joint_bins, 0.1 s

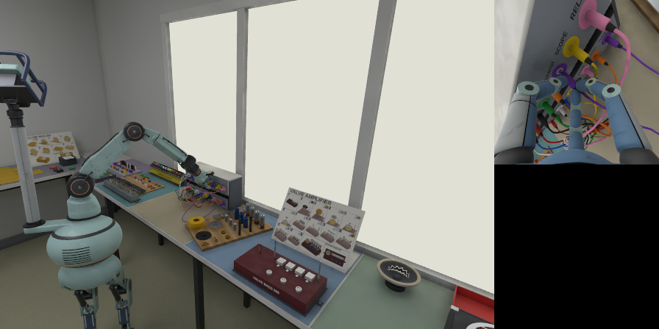R joints 79 41 91 63 22 105, 174 -676 159, 34 -51 -79, -43 66 -62, 12, tips 0 -25 147, 9 3 144, -9 3 144. Torso joints 284. Base. Camera -1489 -475 857, 92 -25 -31, -26 -97 2

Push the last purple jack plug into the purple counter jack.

127 130 123 122 129 135 0 128 128 128 128 128 128 128 128 128 128 128 128 128
